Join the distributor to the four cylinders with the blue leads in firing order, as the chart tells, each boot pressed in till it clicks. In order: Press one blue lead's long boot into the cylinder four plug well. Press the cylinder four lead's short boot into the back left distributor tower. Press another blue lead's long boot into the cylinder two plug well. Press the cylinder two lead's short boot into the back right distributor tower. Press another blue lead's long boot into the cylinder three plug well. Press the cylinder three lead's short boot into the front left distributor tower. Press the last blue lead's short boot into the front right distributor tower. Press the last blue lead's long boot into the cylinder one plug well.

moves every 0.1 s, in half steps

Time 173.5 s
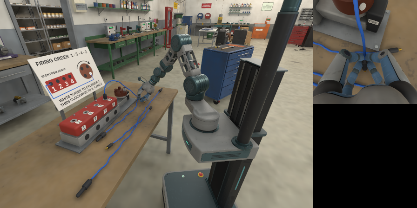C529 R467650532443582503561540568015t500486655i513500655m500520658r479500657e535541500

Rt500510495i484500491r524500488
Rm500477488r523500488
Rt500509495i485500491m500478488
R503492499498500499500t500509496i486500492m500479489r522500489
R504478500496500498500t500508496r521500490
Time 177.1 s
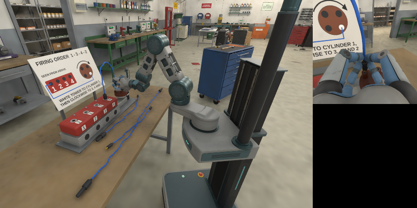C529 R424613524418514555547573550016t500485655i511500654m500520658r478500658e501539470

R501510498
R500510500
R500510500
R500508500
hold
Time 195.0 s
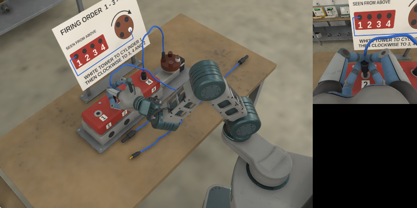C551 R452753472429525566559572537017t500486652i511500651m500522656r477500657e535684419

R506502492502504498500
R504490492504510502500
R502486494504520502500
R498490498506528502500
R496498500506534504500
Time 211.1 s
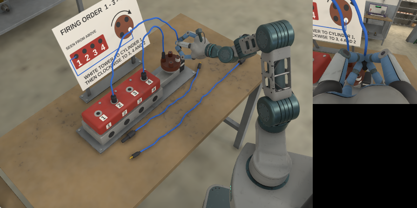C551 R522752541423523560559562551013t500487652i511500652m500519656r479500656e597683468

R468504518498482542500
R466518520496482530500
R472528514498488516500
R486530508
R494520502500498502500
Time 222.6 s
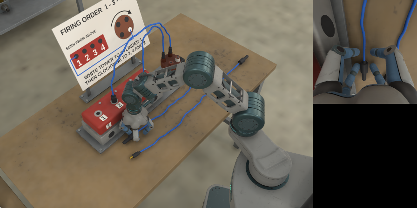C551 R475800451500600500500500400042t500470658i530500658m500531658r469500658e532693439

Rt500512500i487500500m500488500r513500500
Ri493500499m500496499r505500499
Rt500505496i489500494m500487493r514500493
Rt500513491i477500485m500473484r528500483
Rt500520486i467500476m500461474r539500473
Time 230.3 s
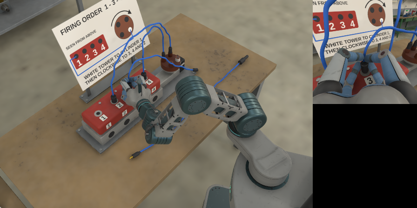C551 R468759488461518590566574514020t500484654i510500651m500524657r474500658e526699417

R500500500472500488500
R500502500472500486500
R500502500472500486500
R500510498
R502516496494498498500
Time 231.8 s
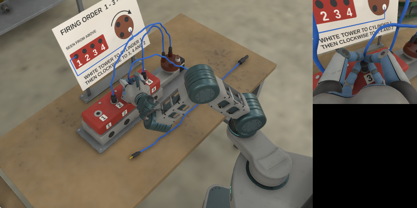C551 R467761488463535586571570502019t500485653i510500651m500523657r475500658e532691422

R500494498
R500492498m500461473
hold
hold
R502498498t500517490i477500483m500462475r541500472
R502502498t500503497i493500494m500478487r525500485
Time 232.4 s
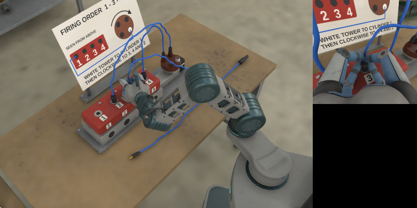C551 R467761488463536586572569502019t500485653i510500651m500523657r475500659e533690422

R502504498498502500500t500484503i517500504m500504498r499500496
R502502498498502500500t500475504i530500506m500516500r486500499
R502500498496502502500t500474505i532500507m500518501r485500499
R502496498t500486502i521500504m500517501r485500500
R502490498494502504500t500496500i507500501m500507500r494500500
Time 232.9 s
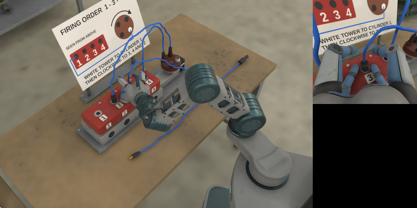C551 R467761488463536586571571500063t500458658i540500658m500540657r460500657e533690422

R504488494494502504500t500501500m500501500r499500500
R508482484492502504500m500498500r502500500
R510478474492504504500i499500500
R516474460490504504500
R520474452488506506500
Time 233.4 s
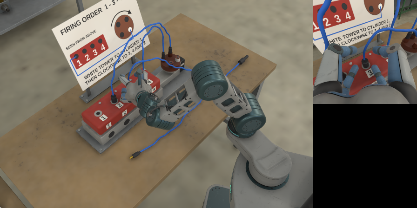C551 R470756483464541584568573493063t500459658i541500658m500541657r459500657e539685420

R524478452476522520500
R522486458464542536500e520490492
R524490472456554546500
R532492490452560550500
R538492508452560554500
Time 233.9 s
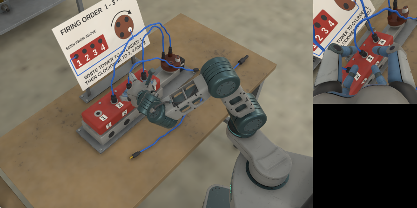C551 R477752474477558578532581450062t500459658i541500658m500541657r459500657e546681420

R540494522454558556500
R544494534456558558500
R546494538456558558500
R546496538456556560500
R548496540456554560500
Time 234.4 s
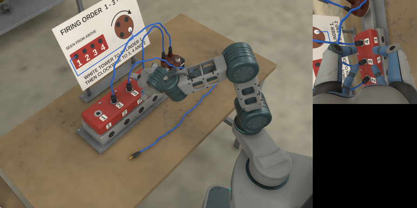C551 R488751481479575562459551424062t500459658i541500658m500541657r459500657e563676430

R550494540454554560500
R550494540454552560500
R552496542452550560500
R554496544450550560500
R556496544448548560500
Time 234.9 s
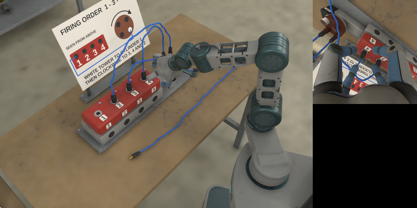C551 R501751491460581543416486448062t500459658i541500658m500541657r459500657e588673437

R558496544446546560500
R560496546444544560500
R562498548440544558500
R564498552436540556500e548510540
R566498554434538554500
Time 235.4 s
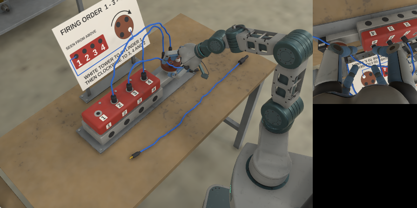C551 R515749503434571525428431506062t500459658i541500658m500541657r459500657e605673442

R572498558430534550500
R574498562424532544500
R576502568420532534500
R576510572416530524500
R566530574416530508500
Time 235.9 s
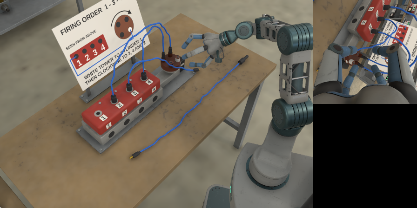C551 R534749518417556505464440572062t500459658i541500658m500541657r459500657e613682463

R552552576418532492500
R538568574424534472500
R528576570432536454500
R520578564446538440500
R512578556460538434500
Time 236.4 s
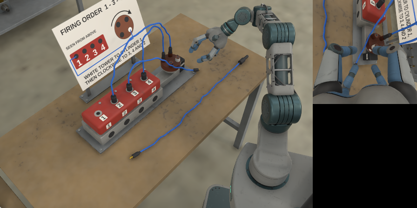C551 R545766536435575488487504599062t500459658i541500658m500541657r459500657e607699487

R506576542472532442500
R498574530482524456500e444556532
R494564518492512476500e470536516
R492548506498504490500e490514502
R496526502
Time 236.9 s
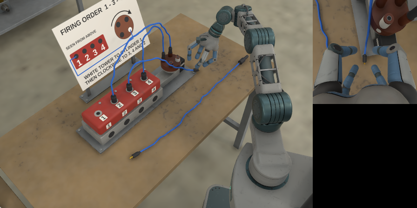C551 R546783542460590485509521597062t500459658i541500658m500541657r460500657e596710494

R498510500
hold
hold
hold
R494510502498500498500t500512500i488500500m500489500r511500500
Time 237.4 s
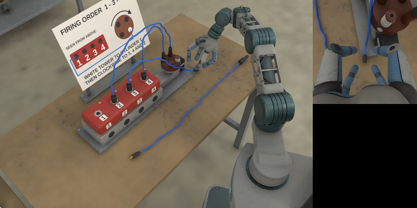C551 R546784542460590485509520598062t500459658i541500658m500541657r460500657e596710493

R492522502494498496500
R486534502492498496500t500502500i498500500m500499500r501500500
R486538500494498496500t500508497i487500495m500487496r512500496
R488536496496500498500t500502500i497500500m500496500r503500500
R492530496498500498500t500508498i489500497m500490497r510500497
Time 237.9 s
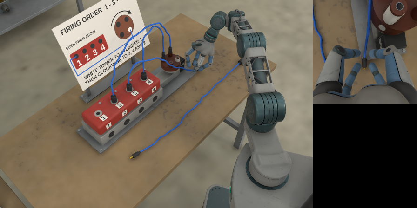C551 R543792542463591480508525597036t500472656i526500656m500527656r472500656e590719497

R494524498t500513495i481500492m500482492r518500492
R496514498t500499500i502500501m500502501r497500501
R496508500t500494503i510500504r493500504
Ri513500505m500511505r489500505
R496502500i510500503m500509504r495500503
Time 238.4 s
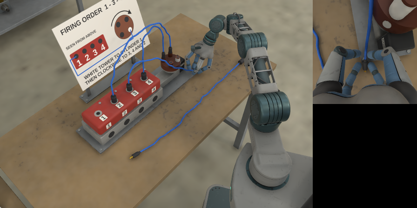C551 R543796542463591480509525597036t500472657i523500656m500527657r472500657e591719497

Rt500499500i508500502m500503501r499500501
Ri509500503m500499500
Rt500511500i499500502m500487500r512500500
R492502500i497500501m500487500
Rt500506500i495500500m500494500r506500500
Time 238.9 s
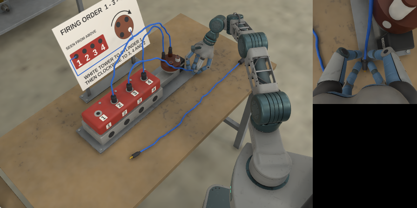C551 R543796542463591480508524597025t500479658i524500658m500523659r477500658e591718497

Rt500503500i494500500m500499499r500500499
R496504498t500503499i497500499m500493497r507500497
Rt500507497i493500496m500487495r512500495
Rt500509495i489500493m500481492r518500492
Rt500508496i489500494r518500492
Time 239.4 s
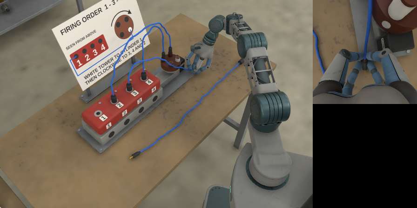C551 R543796542463591480509525597018t500484656i517500655m500521658r478500658e591718497

Rt500508496i489500495m500481491r520500491
Rt500509495i487500493m500479489r522500489
Rm500478489
R496498498t500508496m500479490
R496486498t500508496m500479489
R498470500498502504500t500509496m500478489r523500489
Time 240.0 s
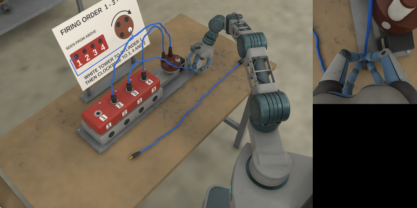C551 R543795542463591480509525596016t500486655i515500654m500521658r479500658e590718497

R502460498502506516500r522500489e530480496
R506458496504510526500t500507496i489500494m500479489r520500490
R510450490506518540500t500507496r521500490
R494446484508522550500i490500495m500480490r520500490
R482444474506526558500
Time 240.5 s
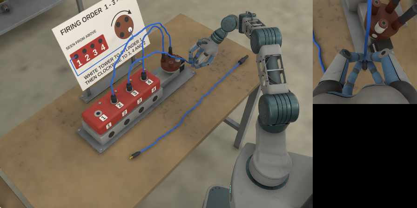C551 R541783540439578489514524596016t500486655i515500654m500521658r479500658e603707491

R474440466504528562500
R468440460500532562500
R464438458494534562500
R466434458488538558500t500507497
R466432458482542554500
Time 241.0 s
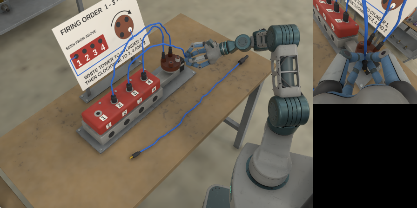C551 R532766531408537512526537589016t500486655i515500654m500521658r479500658e612698483

R468432458478546548500
R472432462474548542500r519500491
R466446476472550536500t500506497i491500495m500481491
R450466490472550528500r518500491
R440494504480536518500i492500496m500482492r518500492
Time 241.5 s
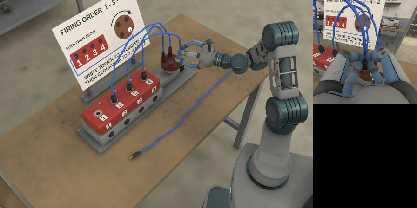C551 R523751525413512547542567562016t500486655i515500655m500521658r479500658e603688474

R442514512490520508500t500505497
R462526514496510502500r517500492
R478532510498504500500t500505498
R490522504t500504498i494500497m500483492r516500493
R496510502t500502500i498500499m500488495r512500495
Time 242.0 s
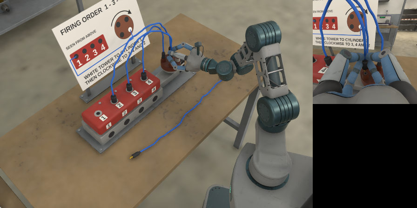C551 R514756528417511555545571554016t500486655i515500655m500521659r479500658e591692478

Rt500500501i501500500m500491496r509500496
hold
Rt500501499r509500496
Ri498500500r509500497
hold
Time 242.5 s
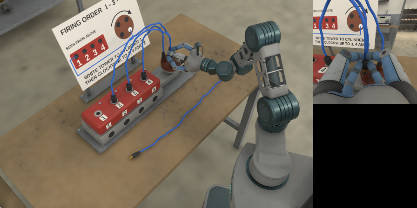C551 R514757528417511555545571554018t500484657i518500656m500522659r478500659e591692478

hold
R502500500502500500500e508504496
R504500498504500500500
R506500498504500500500
R504504500504500500500r509500496
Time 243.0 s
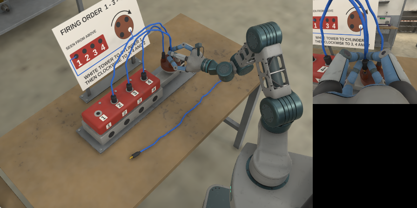C551 R515757528417510555545570556018t500484656i517500656m500522659r478500659e593693478

R502508500
R502508500
R500510500
R500510500
R500510500
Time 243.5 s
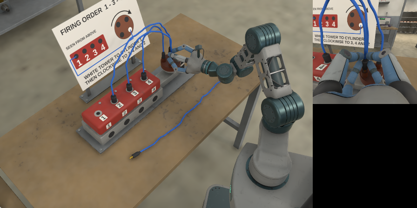C551 R515759528417509555545569556018t500484656i517500656m500522659r478500659e593696480

R500508500
R500506500
hold
Ri499500499
hold
hold
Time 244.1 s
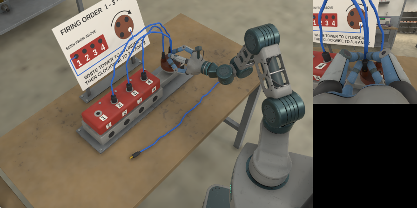C551 R515760528417509555545569556018t500484656i517500656m500522659r478500659e592697480

Rt500501500m500492497r508500497
Rt500496501i503500501m500497498r503500498
Rt500491501i508500501m500503498r497500498
Rt500488501i510500502m500506499r494500499
Ri508500501m500506499r494500499
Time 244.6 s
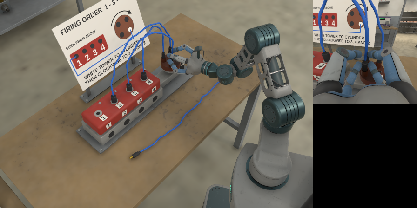C551 R515760528417509555545569556032t500474657i525500657m500526658r474500658e592697480

hold
Rt500499500m500501500r498500500
hold
Rr501500500
hold
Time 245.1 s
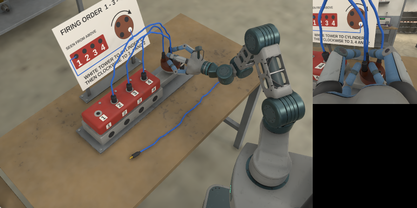C551 R515760528417509555545569556037t500472658i528500657m500528658r472500658e592697480

hold
hold
hold
R498500500498500500500
hold
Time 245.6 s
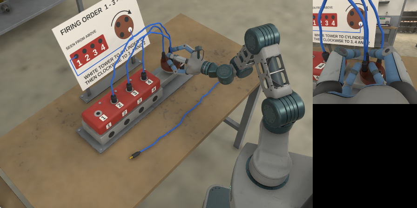C551 R515760528417510555545570556037t500472658i528500657m500528658r472500658e592697480

R496498502498500500500
R496498502498500500500
hold
hold
R502500500
hold
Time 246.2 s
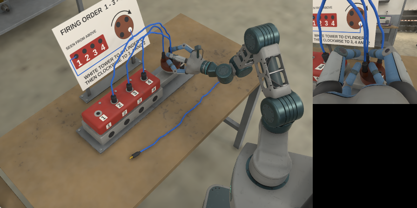C551 R515760528417510555545570555037t500472658i528500657m500528658r472500658e592696480

Rt500504500i496500500m500496500r504500500
Rt500511500i490500500m500494500r510500500
Rt500505500i495500500r505500500
Rt500506500i495500500m500494500r505500500
Rt500502499i498500499m500496498r504500498
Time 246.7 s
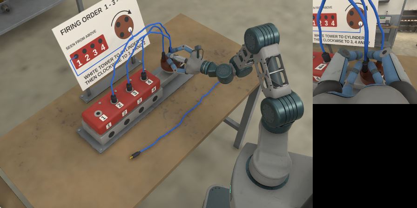C551 R515760528417510555545570555025t500480658i521500658m500524658r477500658e592696480

Rt500508496i489500495m500488494r513500494
Rt500512493i481500489m500479488r522500488
Rt500515492i476500486m500473485r527500485
Rt500515492i475500485m500470483r531500482
Rt500514492i476500485m500469482r531500481
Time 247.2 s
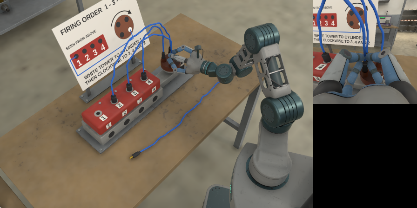C551 R515760528417510555545570555015t500487654i514500654m500521657r480500657e592696480

Ri477500486m500470483r530500482
Rt500513493i478500486m500471483
Rt500512493i479500487m500472484r529500483
Rr528500483
R500500500t500512494i480500488m500473485r528500484
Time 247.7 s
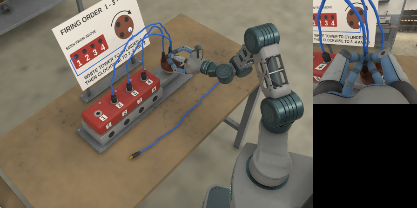C551 R515760528417510555545570555015t500487654i514500654m500521657r480500657e592696480

R500508500t500511494
R500516500r527500484
R500522500i481500488m500474485
R500528500i481500489r526500485
R500536500t500511494m500475486
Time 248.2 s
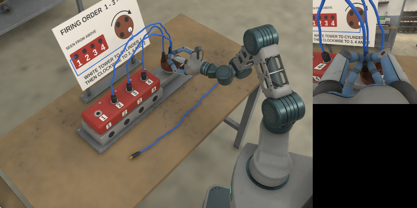C551 R515761528417508555544571556015t500487654i514500654m500521657r480500657e591699482

R502542498
R502542498
R500540500i482500489r525500486
R500528500t500510494m500476487
R500518498
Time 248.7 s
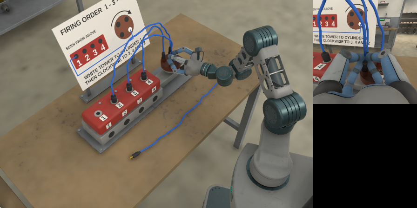C551 R515761528417507555543571556015t500487655i514500654m500521657r480500657e591700483

R500510498i483500490
R500504500
R500502500r525500486
R502500500
hold
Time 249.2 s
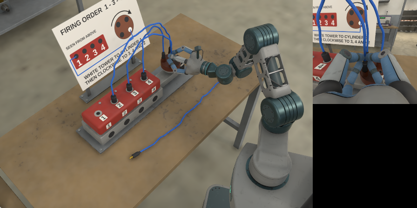C551 R515761528417510555545570555015t500487654i513500654m500521657r480500657e592697481

hold
R502498500
R502496500m500476487
R502494500
Rt500510495
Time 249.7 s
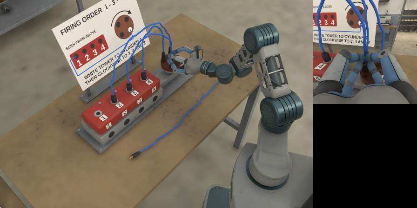C551 R515761528417511555545570555015t500487654i513500654m500521657r480500657e592696480

R502492500r525500486
hold
hold
R500498500t500509495i484500491m500477487r524500487
R500502500t500501498i494500496m500486492r514500492
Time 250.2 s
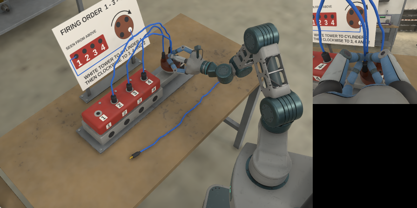C551 R515761528417511555545570555015t500487655i513500654m500521657r479500657e592696480

R500502500t500485502i513500501m500505498r495500498
Rt500474503i525500503m500517500r482500500
R500498500t500475503i526500503m500520501r480500501
R502496498t500485501i518500502r483500501
R502490496500498498500t500495500i507500501m500507501r493500500
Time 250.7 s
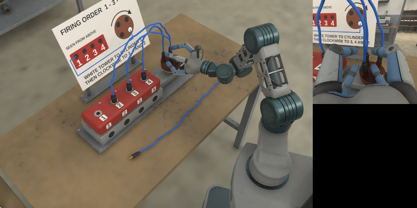C551 R515760528417510555545570555060t500460658i539500657m500539657r461500658e592696481

R506488494
R514482490498496498500
R524478486m500499500
R536474478498496500500
R544474470502492498500
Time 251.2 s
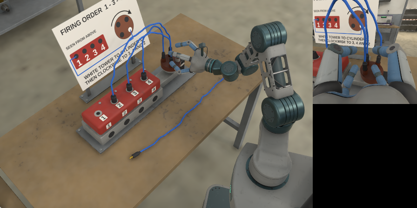C551 R520755525416512553545570555063t500459658i541500658m500541658r459500657e597691476

R542478464518474486500
R534486458538456474500
R518494454552444468500
R500502448556438466500
R480510440558434466500
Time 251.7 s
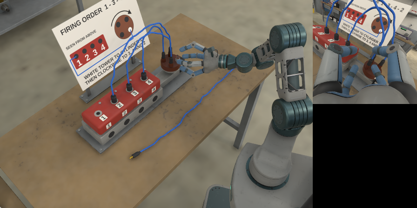C551 R526752513405519524529537588062t500459658i541500658m500541658r459500657e611688471

R468514436560434470500
R460516432562434474500
R456516428562434476500
R454518424562434478500
R452518422560432482500
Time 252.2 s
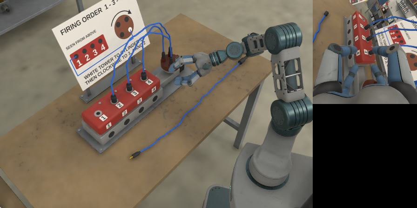C551 R516757493410539484475481595062t500459658i541500658m500541658r459500657e605687469

R450520420558432486500e452500486
R448522416558430490500e450502482
R448522414558430494500
R446522414556428496500
R446524416554428496500
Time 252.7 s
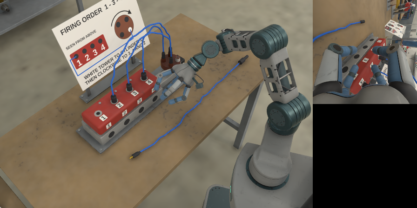C551 R504763471433562459426446541062t500459658i541500658m500541658r459500657e591687465

R448524416552426498500
R448522416552426498500
R450520418552426496500
R452518420552426494500
R454518424552426494500
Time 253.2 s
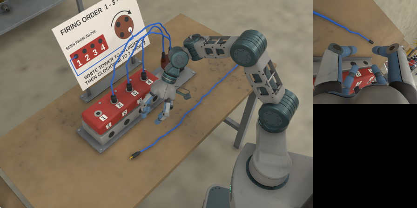C551 R491770449464584458425448460062t500459658i541500658m500540658r459500657e572686455

R454518426552426490500
R456518428552426488500e424514438
R458522432550428484500
R464530438548432484500
R470542446542446486500
